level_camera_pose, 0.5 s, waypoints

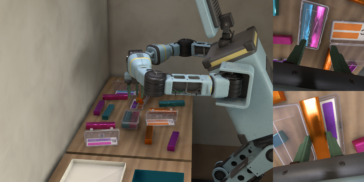R 26 876 2185, -1 100 -8, -99 1 17, 34. L -5 790 1942, 0 100 -1, 99 -1 -12, 55. Base. Camera 950, 0 37 93, 100 0 0
R506719796499600492401501517034 L499698735500600499599499488055 B500500500

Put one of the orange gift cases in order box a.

R506723797506600497402506517032
